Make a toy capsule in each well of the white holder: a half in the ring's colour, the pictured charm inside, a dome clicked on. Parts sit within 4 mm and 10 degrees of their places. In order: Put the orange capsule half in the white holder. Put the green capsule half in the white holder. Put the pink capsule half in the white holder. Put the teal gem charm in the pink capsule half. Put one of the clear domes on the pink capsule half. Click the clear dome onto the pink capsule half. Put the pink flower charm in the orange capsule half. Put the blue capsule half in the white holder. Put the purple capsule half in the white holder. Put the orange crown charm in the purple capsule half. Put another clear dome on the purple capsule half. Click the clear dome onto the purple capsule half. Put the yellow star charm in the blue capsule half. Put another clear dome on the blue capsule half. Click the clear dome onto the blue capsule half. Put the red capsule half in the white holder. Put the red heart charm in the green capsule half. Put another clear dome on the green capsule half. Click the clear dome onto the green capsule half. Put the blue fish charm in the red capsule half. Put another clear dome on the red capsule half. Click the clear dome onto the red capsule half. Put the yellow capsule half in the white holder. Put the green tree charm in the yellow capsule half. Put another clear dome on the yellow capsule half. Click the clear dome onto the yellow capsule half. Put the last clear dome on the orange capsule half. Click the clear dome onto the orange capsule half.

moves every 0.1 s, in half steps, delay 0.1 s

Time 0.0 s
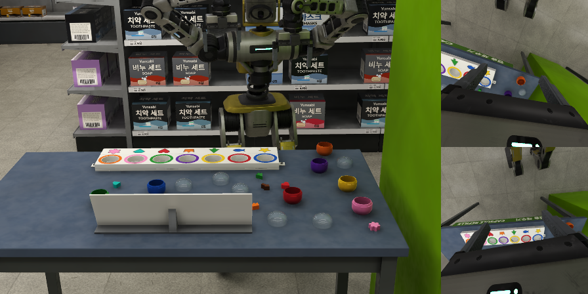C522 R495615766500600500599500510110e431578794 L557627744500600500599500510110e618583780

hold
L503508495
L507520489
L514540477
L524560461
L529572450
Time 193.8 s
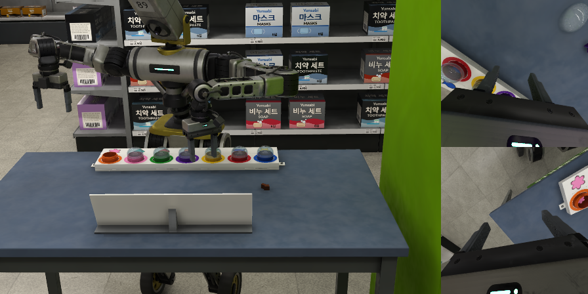C522 R347654720500600500593500464110e322611786 L478674651501600501410501456062e542623682

L477500395
L479502398
L483508399
L485514403
L488524435
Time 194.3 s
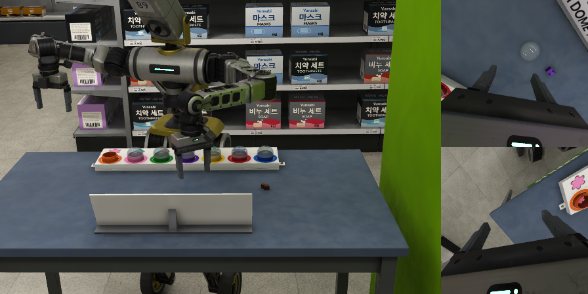C522 R347654720500600500593500464110e322612786 L472675623501600501410501456073e523623672

L489530470
L494524492
L496512499
hold
L500502500
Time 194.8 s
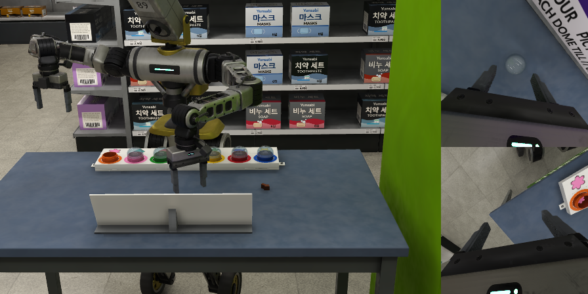C522 R347654720500600500593500464110e322612786 L469680614501600500410501456073e514626670

hold
hold
L500514500
L499530498
L499544496e496516501
L499550498e496518501
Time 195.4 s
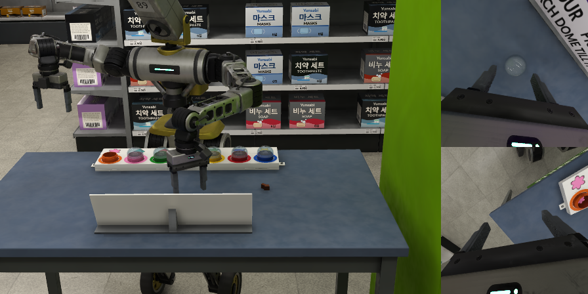C522 R347654720500600500593500464110e322612786 L469684614501600500410501456073e514628670

L500542500e496514499
L500526500
L500512500
L500506500
L500502500
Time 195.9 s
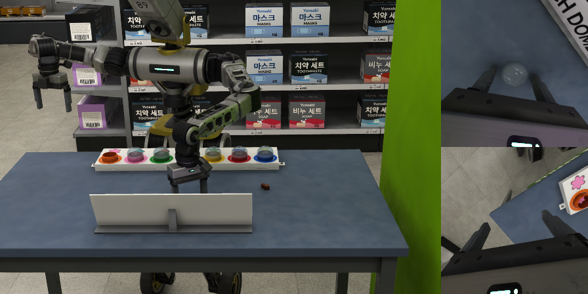C522 R347654720500600500593500464110e322612786 L469693613501600500410501456073e513631670

hold
L500500500500500500476
hold
hold
hold
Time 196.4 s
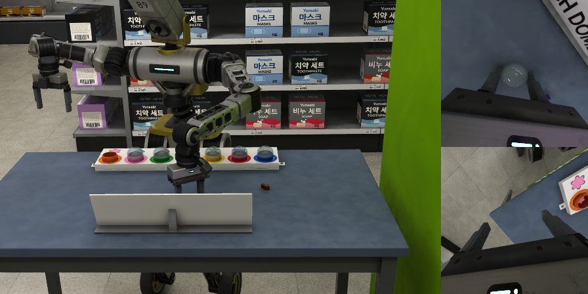C522 R347654720500600500593500464110e322612786 L469693613501600500410501456053e513631670

L500498500
L500482500
L498460501
L489434512
L475420527
L455428546
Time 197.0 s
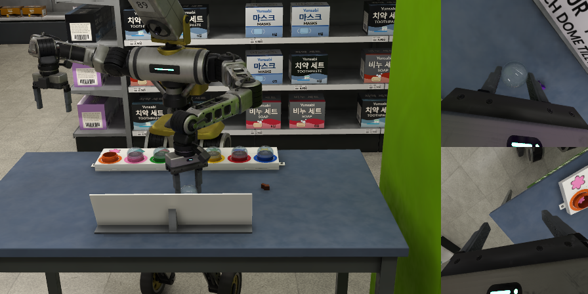C522 R347654720500600500593500464110e322612786 L467683615501600500410500456053e514628670

L439448563e500474502
L428470572e490478499
L424486578
L424496580
L424498578
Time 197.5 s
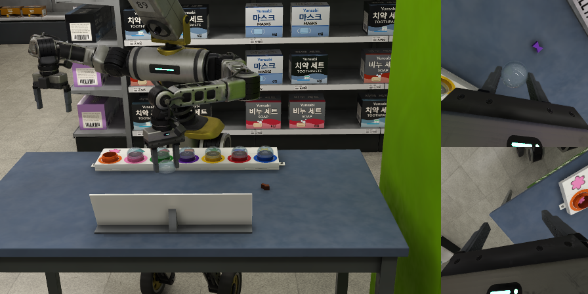C522 R347654720500600500593500464110e322612786 L450672634501600500410501456053e512621670

L424500578
L424500578e453494496
L422500579
L422500579
L424500578
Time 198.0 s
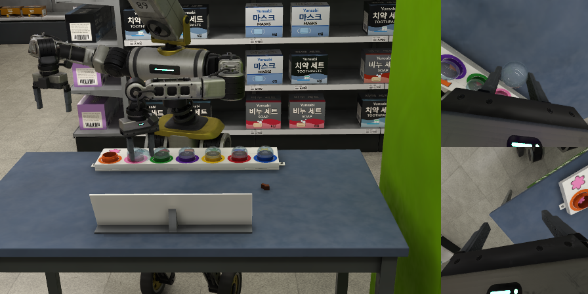C522 R347654720500600500593500464110e322612786 L429672656501600500410501456053e501621669

L424500578
L424500580e433496510
L424502578e430490515
L425506576
L428512572
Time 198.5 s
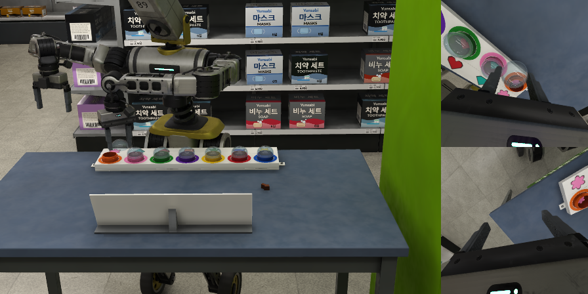C522 R347654720500600500593500464110e322611786 L408673677501600500410501456053e482620671

L449522553
L472532528
L489528510
L498516501
hold
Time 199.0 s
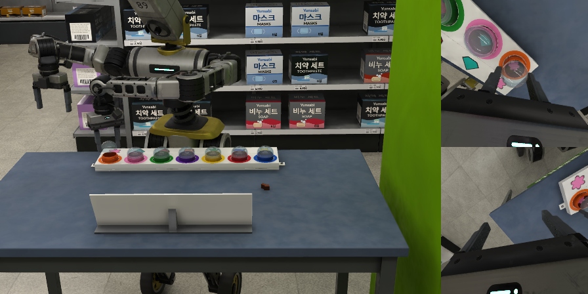C522 R347654720500600500593500464110e322612786 L398679688501600500410501456053e469623675

hold
hold
L500510500
L502522500
L502522500
L500516500
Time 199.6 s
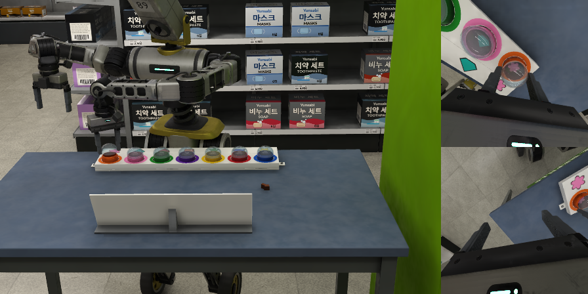C522 R347654720500600500593500464110e322612786 L399681687501600500410501456053e469625675

L500512500
L500508500500500500511
hold
hold
hold
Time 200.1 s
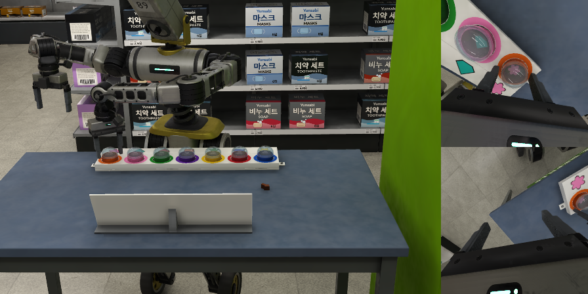C522 R347654720500600500593500464110e322612786 L399684687501600500410501456064e469626675

L500496500
L500478500
L500462500
L500460500
L500468500500500500460
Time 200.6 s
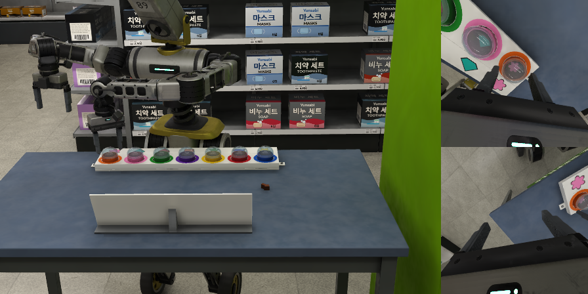C522 R347654720500600500593500464110e322612786 L399679687501600500410501456064e469624675

L500486500500500500460
L500500500500500500460
L500510500
L500518500
L500520500e500504500
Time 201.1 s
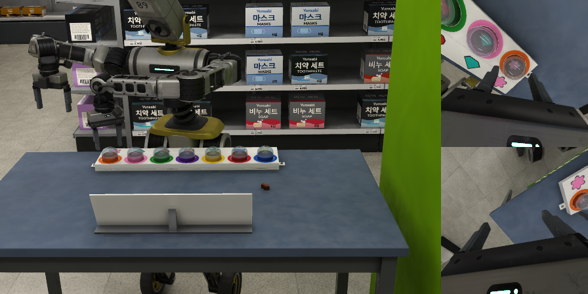C522 R347654720500600500593500464110e322612786 L399677687501600500410501456064e469623675

L500520500500500500467e500502500
L502528500
L502536500
L502538500
L502540500
hold
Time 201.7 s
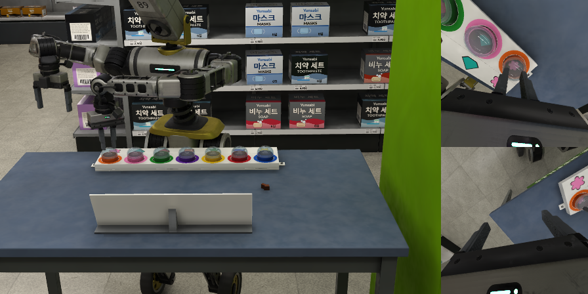C522 R348653720500600500593500464110e322612786 L398678687500600499410499456024e469622675

hold
L502518500
L502496500
L502478500
L500458500500500502540
L502432500500500500540
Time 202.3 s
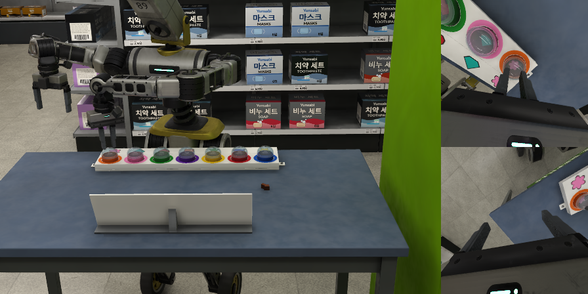C522 R347654720500600500593500464110e322612786 L399676687501600500410501456022e469622675

L505412503500500500540
L519412513500500500540e514450502
L536426520500500500540e528456497
L538458520500500500515e531476493
L532490519
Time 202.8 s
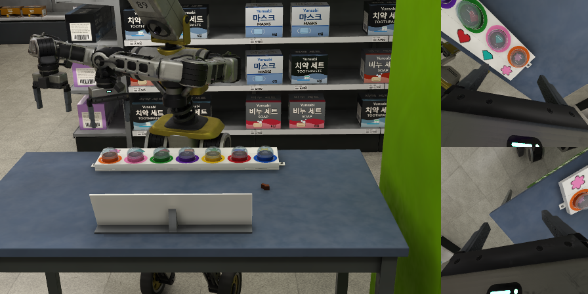C522 R347654720500600500593500464110e322612786 L403655690500600499410500456104e473611676

L518502511
hold
hold
hold
hold
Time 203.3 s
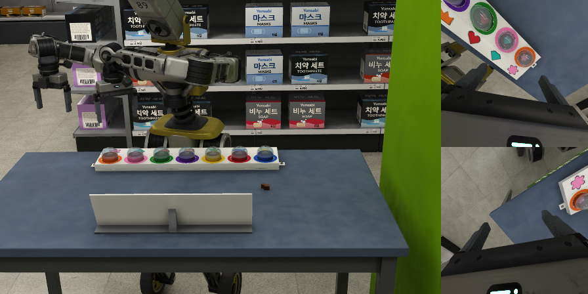C522 R347654720500600500593500464110e322612786 L407654692500600500410500456110e476610674

hold
hold
hold
hold
hold
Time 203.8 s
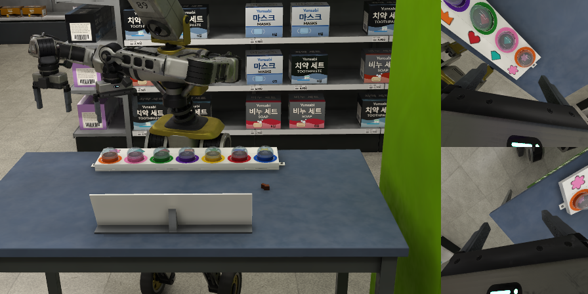C522 R347654720500600500593500464110e322612786 L407654692500600500410500456110e476610674

done
